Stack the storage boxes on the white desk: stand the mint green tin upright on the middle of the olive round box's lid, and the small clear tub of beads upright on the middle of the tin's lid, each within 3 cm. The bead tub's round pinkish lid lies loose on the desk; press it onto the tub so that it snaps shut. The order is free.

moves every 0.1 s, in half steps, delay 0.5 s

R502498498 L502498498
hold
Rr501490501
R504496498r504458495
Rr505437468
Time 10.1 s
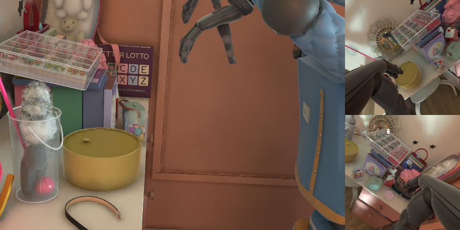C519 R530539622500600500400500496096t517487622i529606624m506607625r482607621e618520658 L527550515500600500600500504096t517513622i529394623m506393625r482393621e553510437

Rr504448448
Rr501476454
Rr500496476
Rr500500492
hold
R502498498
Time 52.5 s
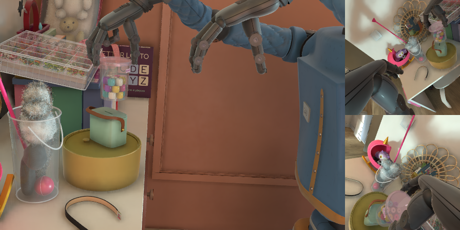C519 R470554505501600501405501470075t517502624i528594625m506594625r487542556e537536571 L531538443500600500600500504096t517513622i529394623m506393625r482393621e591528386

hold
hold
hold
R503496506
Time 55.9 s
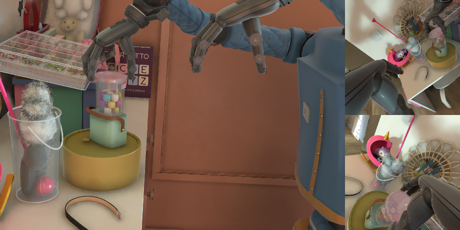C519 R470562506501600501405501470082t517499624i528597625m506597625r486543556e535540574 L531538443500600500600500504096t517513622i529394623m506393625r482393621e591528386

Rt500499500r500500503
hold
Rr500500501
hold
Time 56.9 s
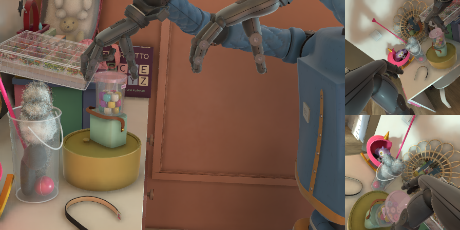C519 R470562506501600501405501470096t517489623i529604624m506604625r487540567e535540574 L531538443500600500600500504096t517513622i529394623m506393625r482393621e591528386

R545454532
R564464548e498494568
R575468555
R579470556
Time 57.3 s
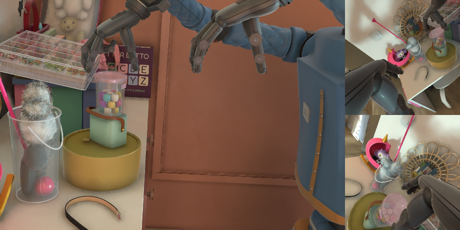C519 R470554506500600501405501470096t517489623i529604624m506604625r487540567e536535573 L531538443500600500600500504096t517513622i529394623m506393625r482393621e591528386

R576474551
R560478544
R543482532
R528490519
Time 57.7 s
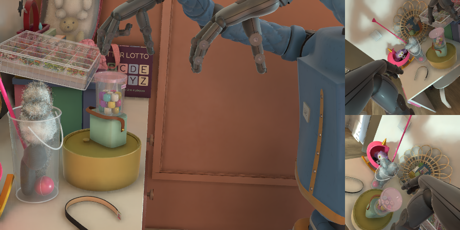C519 R482545515500600500405500470096t517489623i529604624m506604625r487540567e536533586 L531538443500600500600500504096t517513622i529394623m506393625r482393621e591528386

hold
R504498502
hold
hold
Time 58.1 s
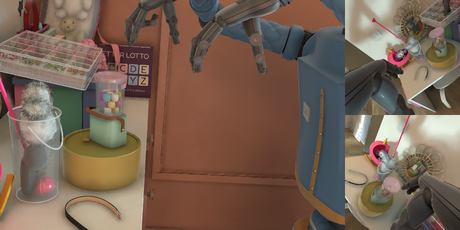C519 R495541524500600500405500470096t517489623i529604624m506604625r487540567e537533596 L531538443500600500600500504096t517513622i529394623m506393625r482393621e591528386

hold
hold
hold
hold
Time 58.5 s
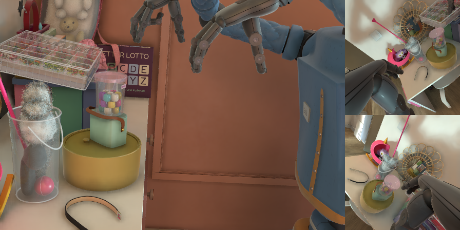C519 R497541525501600500405501470096t517489623i529604624m506604625r487540567e537533597 L531538443500600500600500504096t517513622i529394623m506393625r482393621e591528386

hold
hold
hold
hold
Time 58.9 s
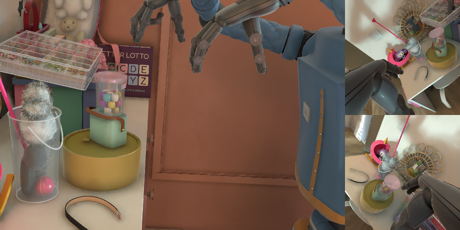C519 R497541525501600501405501470096t517489623i529604624m506604625r487540567e537533597 L531538443500600500600500504096t517513622i529394623m506393625r482393621e591528386

hold
hold
hold
hold
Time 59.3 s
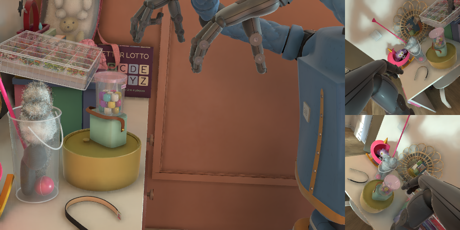C519 R497541525501600501405501470096t517489623i529604624m506604625r487540567e537533597 L531538443500600500600500504096t517513622i529394623m506393625r482393621e591528386

done
